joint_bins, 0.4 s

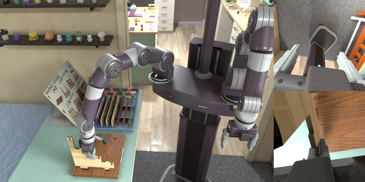R joints 20 63 14 75 0 28 45, 496 -345 135, 0 0 -100, -90 -43 0, 6. L joints 17 0 29 135 -1 16 9, 269 252 313, 0 0 -100, 43 -90 0, 94. Torso joints 950. Base. Camera 999 246 1054, -69 -43 -59, -51 86 -4

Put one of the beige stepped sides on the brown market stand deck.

128 132 129 126 128 126 128 0 128 128 128 128 128 128 128 255 128 128 128 128
